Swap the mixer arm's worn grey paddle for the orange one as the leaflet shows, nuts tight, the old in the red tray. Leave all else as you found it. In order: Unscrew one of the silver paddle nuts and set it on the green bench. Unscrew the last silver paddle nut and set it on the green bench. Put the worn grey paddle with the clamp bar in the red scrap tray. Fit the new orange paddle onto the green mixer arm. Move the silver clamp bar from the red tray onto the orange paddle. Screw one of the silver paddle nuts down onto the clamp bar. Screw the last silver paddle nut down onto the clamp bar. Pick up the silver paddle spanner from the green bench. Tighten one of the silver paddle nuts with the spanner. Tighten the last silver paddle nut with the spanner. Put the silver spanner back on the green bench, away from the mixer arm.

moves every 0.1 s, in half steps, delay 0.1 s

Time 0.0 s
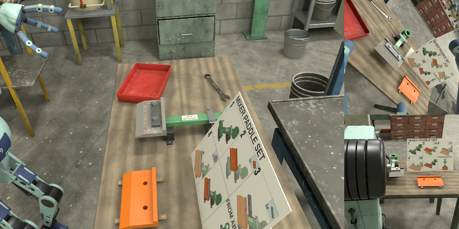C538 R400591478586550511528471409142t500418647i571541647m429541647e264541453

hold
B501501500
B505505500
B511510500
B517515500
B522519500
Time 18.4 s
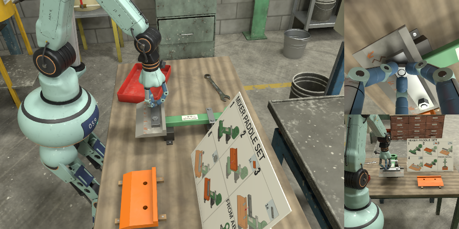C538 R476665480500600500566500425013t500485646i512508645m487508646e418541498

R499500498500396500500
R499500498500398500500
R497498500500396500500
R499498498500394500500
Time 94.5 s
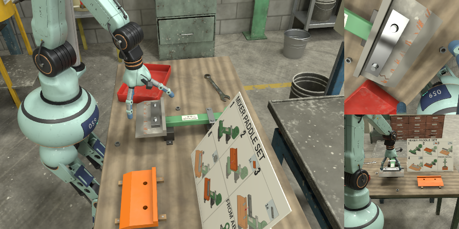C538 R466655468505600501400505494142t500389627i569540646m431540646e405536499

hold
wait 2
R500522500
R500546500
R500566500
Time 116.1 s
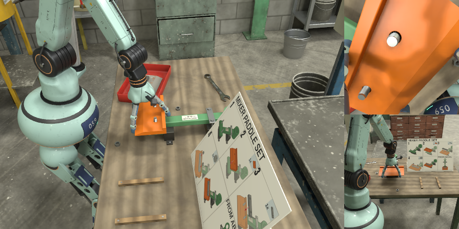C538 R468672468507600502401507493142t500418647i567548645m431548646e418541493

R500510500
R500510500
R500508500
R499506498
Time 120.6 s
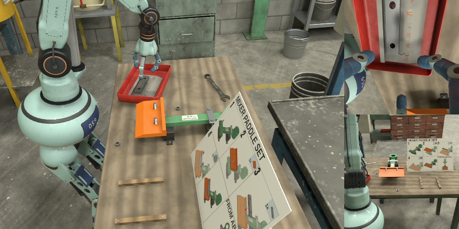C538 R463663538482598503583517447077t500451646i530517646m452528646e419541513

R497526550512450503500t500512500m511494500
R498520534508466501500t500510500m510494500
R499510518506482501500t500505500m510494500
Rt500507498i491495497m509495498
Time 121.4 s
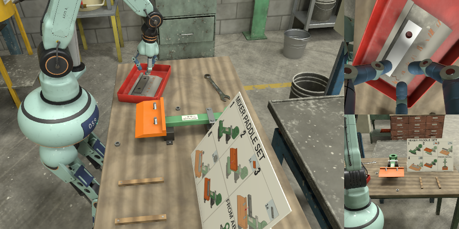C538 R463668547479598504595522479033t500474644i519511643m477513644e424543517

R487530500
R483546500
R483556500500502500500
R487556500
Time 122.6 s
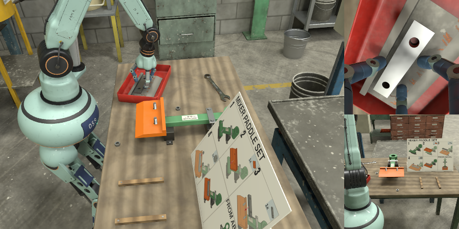C538 R459684548479598505595522478052t500466646i530517646m471517646e433549521

R500512500
R500510500
R500500500
hold
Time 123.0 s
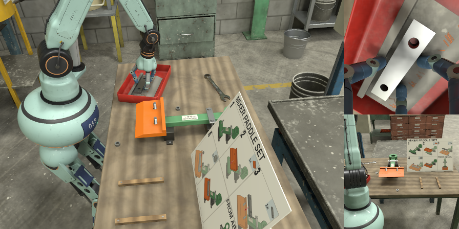C538 R459685547479598505595522478052t500466646i530516646m471516646e434550522

hold
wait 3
Rt500504500i496498500m504498500
R501502502
Rt500504500i496498500
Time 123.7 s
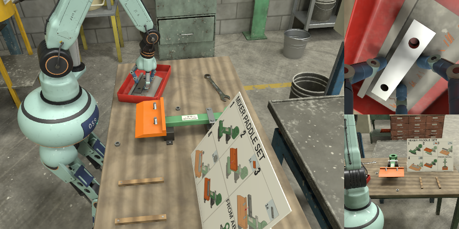C538 R459685548479598505595522478047t500469646i528516646m473515646e434550522

Rt500504500i496498500m504498500
R503502500i496498500m504498500
Rt500504500i496498500
Rt500505500i496497500m504498500
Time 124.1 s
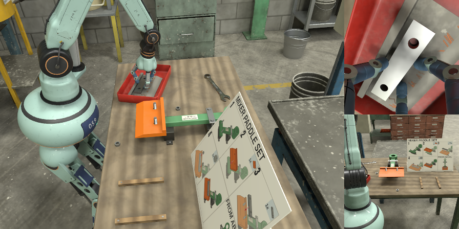C538 R459685548478598505595522478041t500469647i524514646m476514646e434550522

R503502500t500503500i496497500m504497500
Rt500501499i496497500m504497500
Ri495497500m504497500
R502502499i495497500m504497500
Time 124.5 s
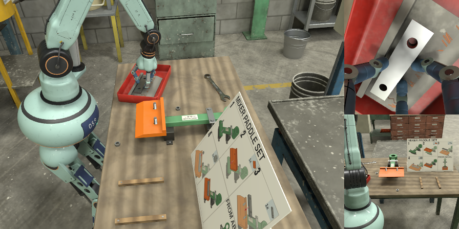C538 R459685548479598505595522478035t500469647i520512647m480512647e435550522

Rt500501500i495497500m504497500
Rt500501500i495496500m505497500
Ri495496499m505496499
R500502500t500501500i494495499m506496499
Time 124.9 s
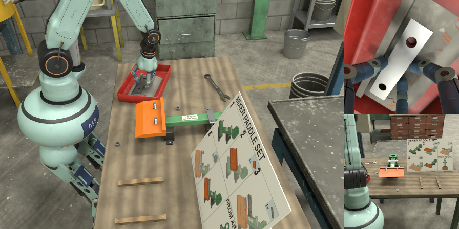C538 R460685548479598505595522478031t500468647i516511648m483511647e435550522

R500502500i494495499m506496499
Ri494495499m505496499
Ri493495498m505495499
Ri493494498m505495499
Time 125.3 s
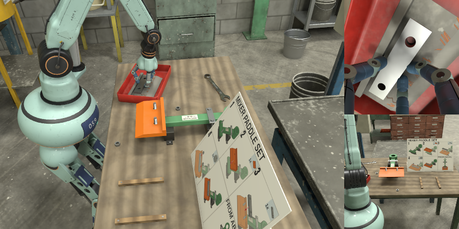C538 R460685547479598505595522478026t500467647i512509648m488509648e435550522

Ri494494498m506495499
Ri494494499m506495499
Ri494494499m506494499
Rt500508498i492493495m508493495
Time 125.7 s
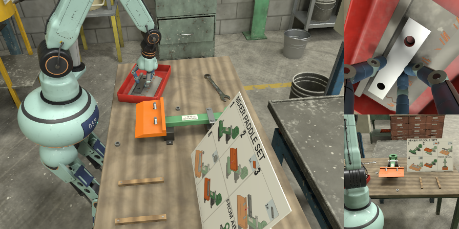C538 R460685547479598505595522478021t500466647i508507649m491507649e435550522

Rt500510497i491492493m510492493
Rt500511497i490492493m510492493
Ri490492494m510493494
Rt500509497i489492493m511492493
Rt500510497i488491492m512491492
Rt500511496i487491491m513491491
Rt500512496i486490490m514490490
Rt500513496i485489490m515490490
Rt500514496i484489489m516489489
Rt500515495i483488488m517488488
Rt500516495i482488487m518488487
Rt500517494i482487486m519487486
Ri481487485m519487485
Rt500518493i480486484m520486484
Rt500519492i479485483m521486483
Rt500520492i478485482m522485482
Rt500521491i477484481m523485481
Rt500522491i476484480m524484480
Ri475483479
Rt500523490i475483478m525483478
Rt500524490i474482477m526483478
Rt500525489i473482476m527482476
Rt500526489i472482475m528482475
Rt500526488i472481474m528481474
Rt500527487i471481472m529481473
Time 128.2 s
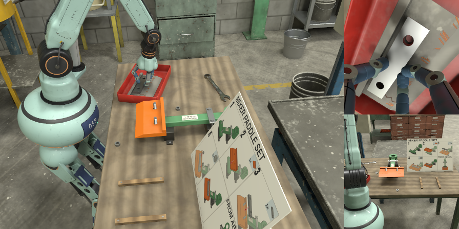C538 R460685548479598505595522478013t500470646i505505646m495505646e435550522

Rt500528487i470480472m530480472
Rt500529486i469480470m531480470
hold
Rt500530485i468479468m532479468
R498500501t500531484i468479467m533479467
R498494501i467478466m533478466
R500488500
R500480500
R500470500t500532484
R500454500
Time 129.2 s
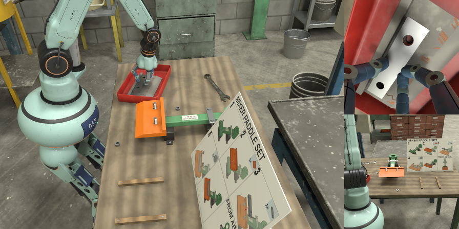C538 R460682548479598505595522478013t500470646i505505646m495505646e432548520

R500460500
R499482498
R500496500500500500500
hold
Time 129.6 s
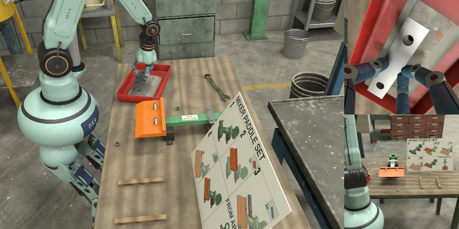C538 R460676547479598505595521478013t500470646i505505646m495505646e428546519

R500496500
R500482500
R500462500
R500438497500502500500
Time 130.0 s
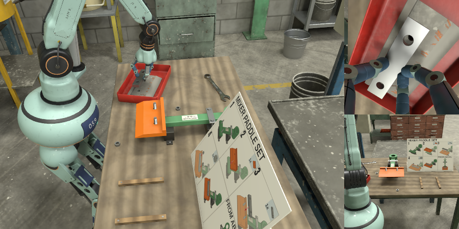C538 R460674548480598505595521478013t500470646i505505646m495505646e425544518

R501422494500506500500
R503426478497524500500
R506442455490548497500
R511464434486566495500
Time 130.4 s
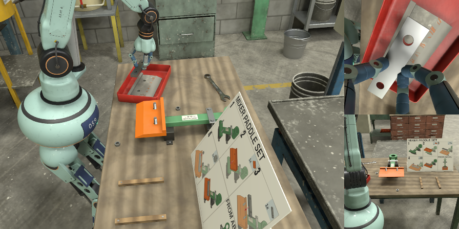C538 R460661545481598505593520470013t500470646i505505646m495505646e417540513

R512480423485576494500
R513488420487580492500
R513488420490582493500
R512488419491582492500
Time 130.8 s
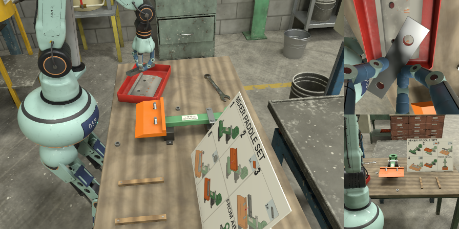C538 R463656530489599504565511425013t500470646i505505646m495505646e408537507

R513488420491582492500
R513490420494582492500
R514490419496584491500
R513488420497582490500
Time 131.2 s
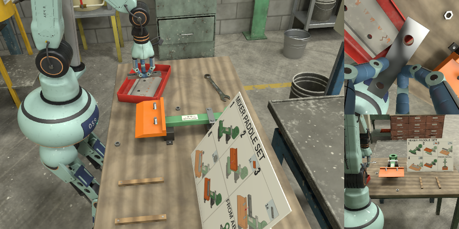C538 R465654513497600504509504401013t500470646i504505646m495505646e402535505

R512488419500582490500
R512488419503582490500
R513490420503580490500
R514490419506582491500
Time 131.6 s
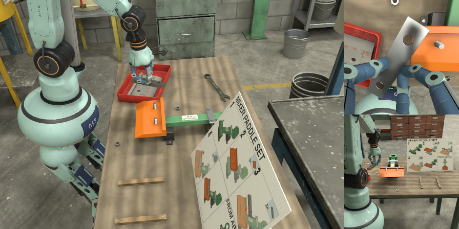C538 R468652496507600503450506413013t500470646i504505646m495505646e398535504

R513490420507582490500
R511490422508578491500
R510490427510572490500
R512496439508560491500
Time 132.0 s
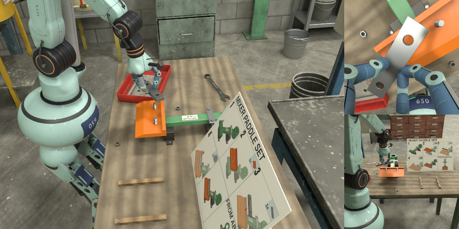C538 R471650479515599502411515458013t500470646i505505646m495505646e398535503

R508506454508546494500
R504518472505528496500
R502528489500512497500
R500526497
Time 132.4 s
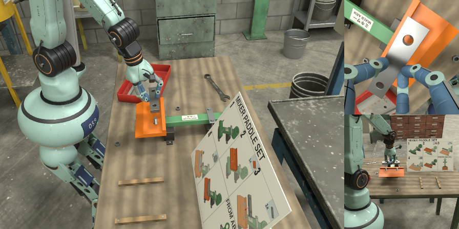C538 R472652469520598502402520492013t500470646i505505646m495505646e402536501

hold
hold
hold
hold
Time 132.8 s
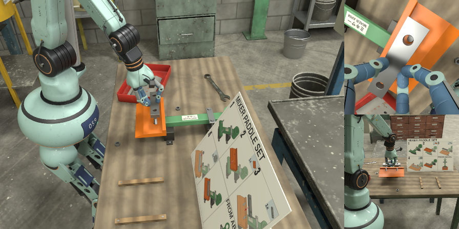C538 R472656469521598501402521493013t500470646i505505646m495505646e404536500

R500500500
R498506501
R498508501
R498508501499500498500
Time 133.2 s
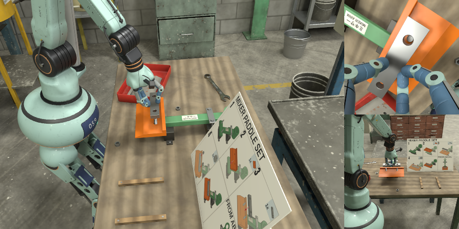C538 R472657469521598501402521493013t500470646i504505646m495505646e404536500

R498508501
R498508501500500497500
R498510501
R497510500
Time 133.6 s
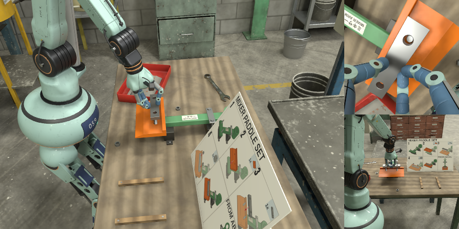C538 R472659469522598501403522493013t500470646i504505646m495505646e406537499

R500508500
R500508500
R500508500
R500508500
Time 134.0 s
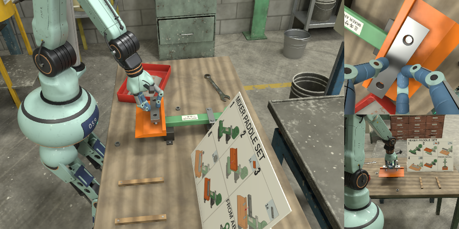C538 R472662469522598501403522493013t500470646i504505646m495505646e407537498

R500510500
R500510500
R500508500
R498508501
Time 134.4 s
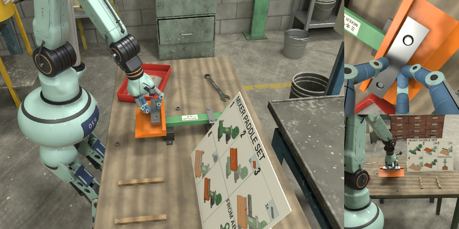C538 R472664469522598501403522493013t500470646i504505646m495505646e410538497

R497508500
R499510498
R500510500
R500508500
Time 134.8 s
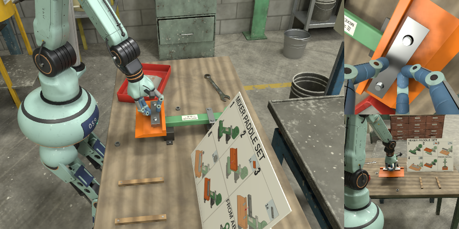C538 R472667469522598501403522493013t500470646i504505646m495505646e411538496

R500508500
R500498500
R500496500m533479467
hold
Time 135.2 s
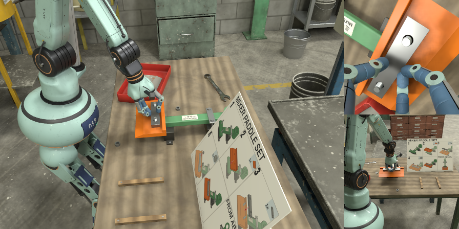C538 R472667469522598501403522493013t500470647i504505646m495505646e412539496

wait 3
R500500500t500532484
Rt500528487i474483475m526483475
Rt500517495i494494492m506494492
Rt500507499i513505499m487505499
Rt500505500i517507501m484507501
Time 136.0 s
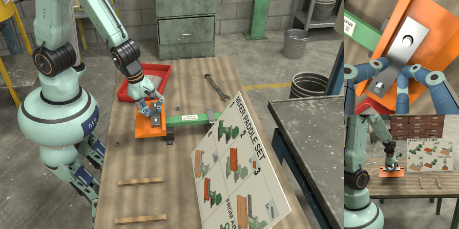C538 R472668469522598501403522493014t500470647i505505646m495505646e412539496

Rt500505500
Ri510504502m490504502
Rt500505499i504502501m496502501
Ri501501500
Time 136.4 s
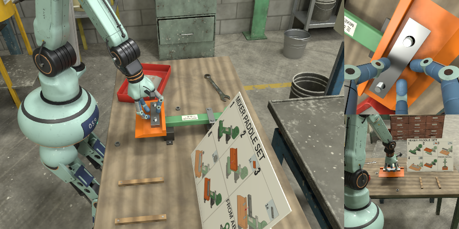C538 R472667469522597501403523493034t500473648i521512646m480512646e412539496

Rt500505498
Rt500506498
R497484500
R498464501t500506498
R502456506496486501500t500502499
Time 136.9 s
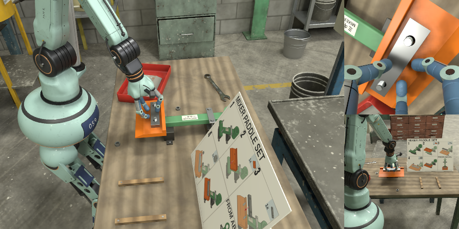C538 R472664469522597501403522493032t500478646i522513646m478513647e409538497

R509462516493470500500t500498501
R518478524488450501500t500497501
R522492533483434500500
R526498538480424500500
